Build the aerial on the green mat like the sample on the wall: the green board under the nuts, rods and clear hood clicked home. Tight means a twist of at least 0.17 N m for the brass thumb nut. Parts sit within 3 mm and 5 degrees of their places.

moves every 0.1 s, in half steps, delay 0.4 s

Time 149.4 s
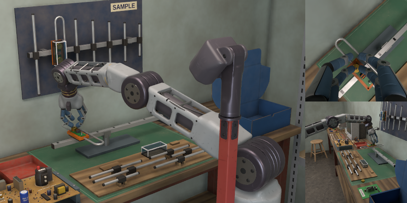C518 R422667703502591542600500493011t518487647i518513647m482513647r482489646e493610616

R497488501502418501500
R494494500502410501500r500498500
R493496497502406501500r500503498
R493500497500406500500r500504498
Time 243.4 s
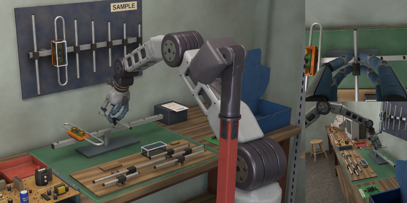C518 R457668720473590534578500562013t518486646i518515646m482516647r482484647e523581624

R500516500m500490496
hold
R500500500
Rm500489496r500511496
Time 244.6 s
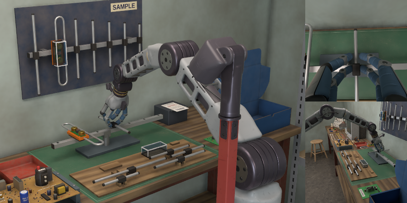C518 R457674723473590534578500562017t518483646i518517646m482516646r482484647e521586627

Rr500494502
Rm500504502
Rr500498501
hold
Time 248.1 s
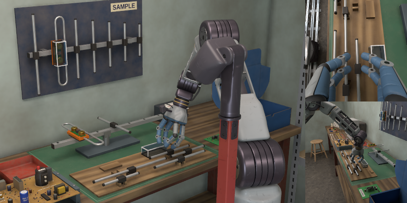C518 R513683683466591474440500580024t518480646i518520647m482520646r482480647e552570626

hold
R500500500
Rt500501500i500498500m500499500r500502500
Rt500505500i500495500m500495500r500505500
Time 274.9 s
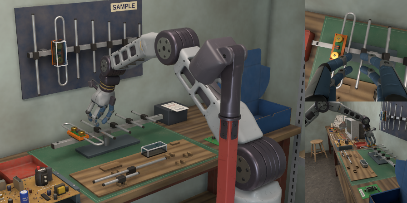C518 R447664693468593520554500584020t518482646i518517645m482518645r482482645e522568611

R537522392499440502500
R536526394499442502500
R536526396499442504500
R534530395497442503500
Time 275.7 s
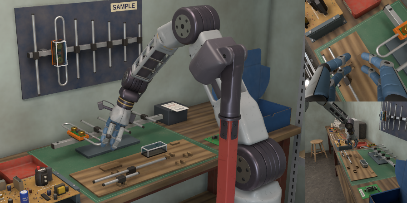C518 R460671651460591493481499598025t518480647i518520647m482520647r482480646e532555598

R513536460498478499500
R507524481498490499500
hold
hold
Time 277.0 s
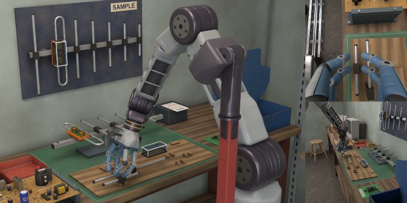C518 R469686626466591475439500579025t518480647i518520647m482520647r482480646e529555597

Rt500502500i500498500m500498500r500501500
Rt500505500i500495500m500495500r500504500
Ri500495500
Rr500504500
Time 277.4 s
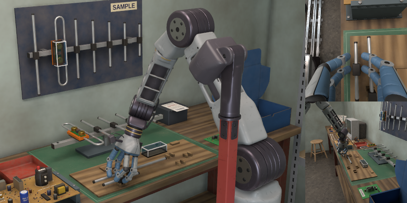C518 R470690626466591475439499579024t518480647i518520647m482520647r482480646e528558599

Rt500503499i500494498m500495498r500505499
Rt500508497i500488495m500487495r500512496
R500496500t500500501i500501500m500498500r500502500
R500482500t500497501r500502500
R500464500
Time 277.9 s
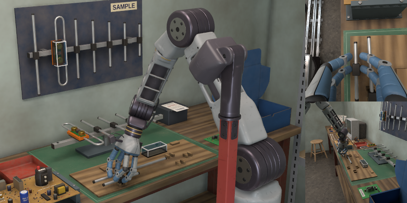C518 R470690626466591475439499579015t518485647i518516647m482517647r482483646e528557599

R500456500r500503500
R500462500m500497499r500504499
R500476500r500504499
Rm500496499
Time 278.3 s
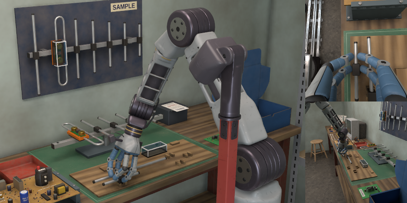C518 R470688626466591475439499579012t518486646i518514646m482517647r482483647e529556598

Rr500504499
hold
Rm500495499r500505499
R502494511500504500500
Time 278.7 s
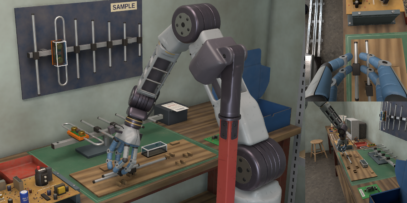C518 R470681626466591475439499579014t518485646i518515646m482517647r482484647e531553595

R509480531500512500500m500495498
R518468558500522500500m500494498r500505498
R528464584500532500500
R532468600500538500500m500494498r500506498
R536470608500540500500r500506498
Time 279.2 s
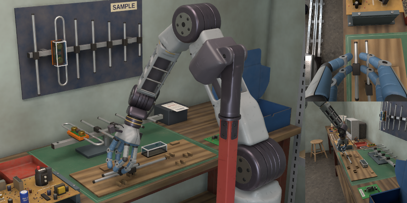C518 R470681627466591475440499580014t518485646i518515646m482517647r482484647e532553595

R535474610500540500500
R535476610501540498500
R535478610501542498500m500493497r500507497
R535478610500542500500
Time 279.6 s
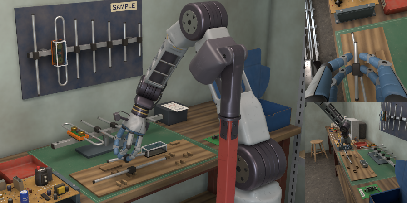C518 R475674642462591482457500590014t518485646i518515646m482516647r482484647e537552597

R534478612500542500500
R532480611501542498500
R532482611501542498500
R535484610502542501500m500492497
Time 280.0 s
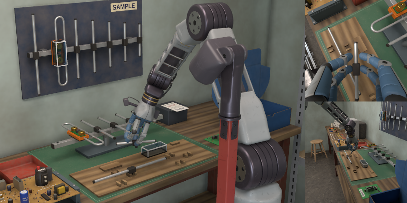C518 R483669667458591494487500599014t518485646i518515646m482516647r482484647e543555605

R534486612502542501500r500507497
R535486610501542498500r500508497
R534488612501542498500
R534490612500542500500
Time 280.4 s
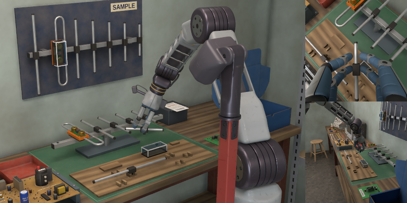C518 R489665687459591505513501599014t518485646i518515646m482516647r482484647e545558611

R534494612502542501500
R534496612503542499500
R531500608501540498500
R529510603500538500500m500491497r500509497
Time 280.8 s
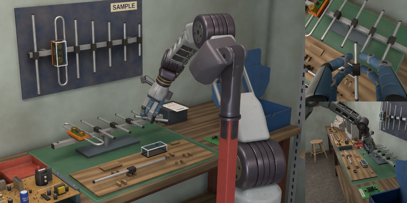C518 R497662713463591518544501590014t518485646i518515646m482516646r482484646e547567622

R525518585502532501500
R518526558503522499500
R509524533503512499500
R503516514500506500500m500491498r500510498
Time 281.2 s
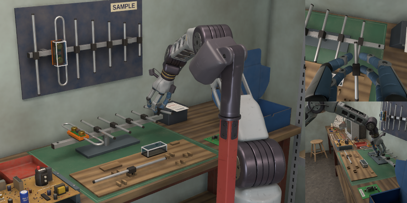C518 R503661733469591526565501576014t518485646i518515646m482516646r482484646e547575630

hold
hold
Rm500490497r500510497
hold
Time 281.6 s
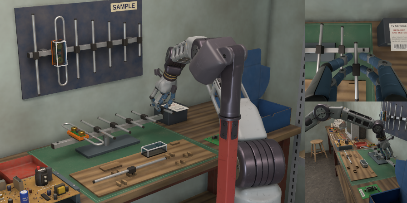C518 R507666747474591531577500564014t518485646i518515646m482516646r482484646e547587638

Rr500510496
Rm500490496
Rm500489496
R499500504r500510496
R494502526502500501500
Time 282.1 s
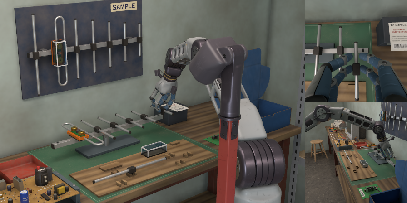C518 R507666747474591531578501563014t518485646i518515646m482516647r482484647e547587638

R488508549504500501500
R484514564503500503500m500489495
R482516564505502504500r500510495
R488522547m500489495
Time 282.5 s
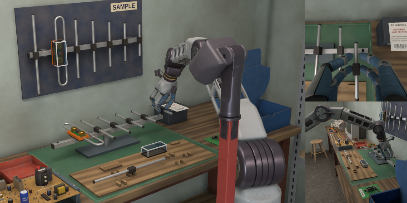C518 R507666747474591531578501563014t518485646i518515646m482516647r482485647e547587638

R493524525
R496526509m500489496r500511496
R499526502
R500516500
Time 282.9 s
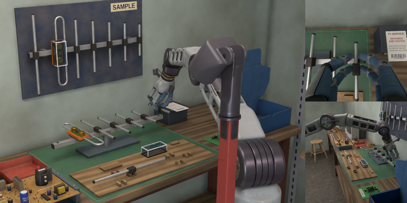C518 R504668758472590533578501563014t518485646i518515646m482516647r482484647e545603646

R500508500
Rr500512496
hold
hold
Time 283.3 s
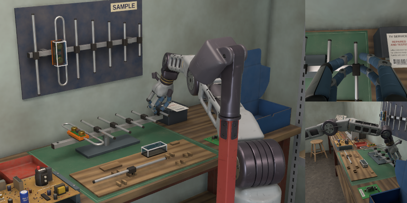C518 R503673761472590534578500563014t518485646i518515646m482515646r482484646e545610649

Rt500496500i500504500m500493497r500507497
Rt500492500i500508500m500498497r500503497
Rt500490500i500510500m500502497r500498497
Rm500504498r500496498
Rm500505499r500495499
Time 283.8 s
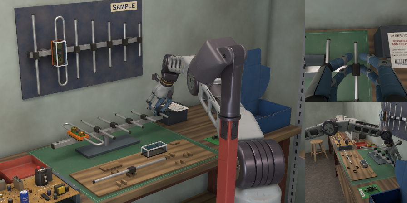C518 R503674761472590535578500563016t518484646i518516646m482516646r482484646e545610649

Rm500506501r500494501
Rm500506502r500494502
Rm500505502r500495502
Rr500497502
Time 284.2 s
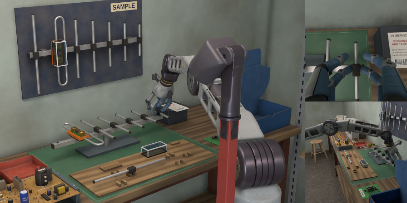C518 R503674761472590535578500563035t518474646i518525646m482519644r482481644e545610649

Rm500501501
hold
R500496500t500501500i500499500r500502500
R501476498t500505500i500495500m500496500r500505500
R498456493500496500500m500495500r500505500
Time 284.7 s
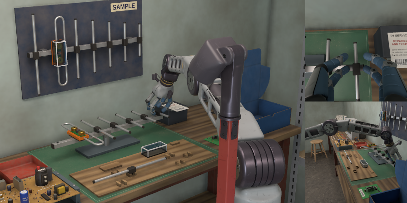C518 R503674761472590535578500563036t518474646i518526646m482526646r482474647e545610649

R493448467500486500500t500501500i500499500m500498500r500501500
R486460437500476500500t500504499i500494498m500493498r500507498
R480472407500466500500t500501500i500499500m500499500r500501500
R478488391498458499500t500503499i500495499m500495499r500506499
R476496384498454499500t500509497i500488496m500488496r500513496
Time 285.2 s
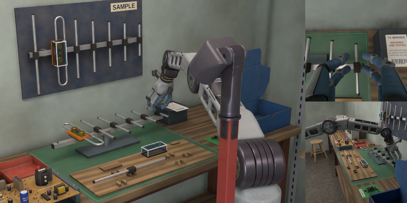C518 R503668759471590533576500565028t518478646i518522646m482522647r482478647e545605647

R475500381498454499500t500500501i500501501m500501501r500498501
R473506380498454499500
R474508383498454499500t500495502
R474512383498454499500
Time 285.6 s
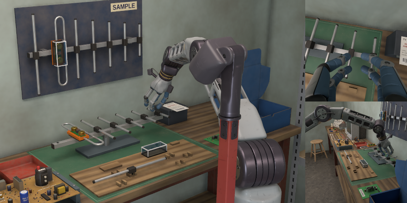C518 R498664738463590525556500583017t518483645i518516645m482516645r482485645e546582635

R474512383498454499500r500499500
R474514383498454499500
R473516385498454499500
R473518385498454499500
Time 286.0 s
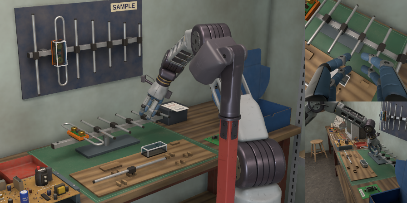C518 R493665717458590514531500595024t518480647i518520647m482520647r482480647e546572627

R473520385498454499500
R473522385498456499500
R473524387500456500500
R473526387500456500500
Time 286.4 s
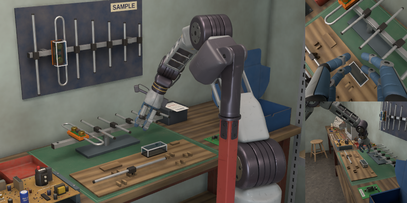C518 R488668693457590500499500600024t518480647i518520647m482520647r482480647e545564618

R473528387498456499500
R477532393498458499500
R479534404500462500500
R483534427500472500500
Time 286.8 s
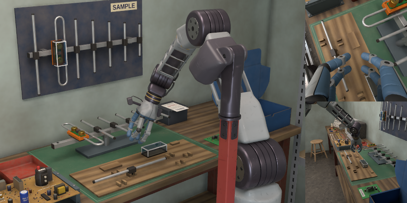C518 R482673669459590487469499595024t518480647i518520647m482520647r482480647e541559611

R488532453498482499500
R496522477498490499500
R498508493
hold
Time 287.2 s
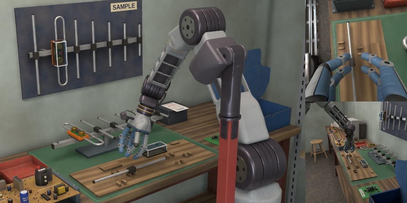C518 R478679648465591477444499583024t518480647i518520647m482520647r482480647e537557606

hold
hold
R503516503500502500500
R505530504
R503538503
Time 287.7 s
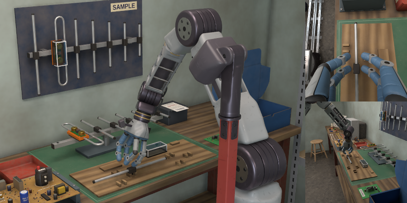C518 R477683644467591474439500579024t518480647i518520647m482520647r482480647e534558605

R502532501
R500520500
hold
hold
Rt500502500i500498500m500498500r500502500
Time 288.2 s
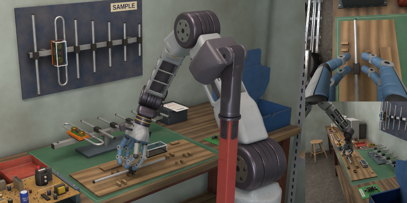C518 R477688644466591474439500579024t518480647i518520647m482520647r482480647e532561609

Rt500505500i500495500m500495500r500505500
Rt500505499i500494498m500493498r500507498
Rt500501500i500499500m500499500r500501500
R500496500t500501500i500499500m500498500r500502500
R500482500t500507498i500491498m500489497r500511497
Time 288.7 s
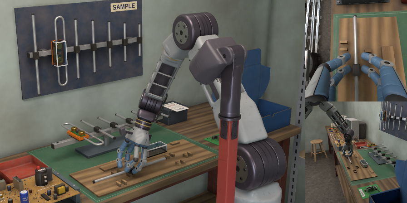C518 R477690644466591474439500579022t518481647i518519647m482519647r482481647e532562609

R500464500t500513495i500482493m500481492r500519492
R500456500t500499501i500501501m500499500r500501500
R500460500r500501500
R500476500m500499500
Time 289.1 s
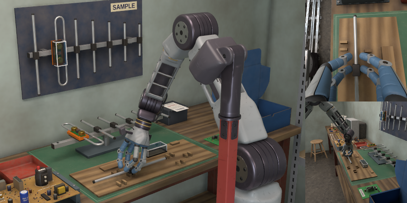C518 R477690644466591474439500579016t518484647i518516646m482517647r482483647e532562609

hold
Rt500499500m500497499r500503499
hold
hold
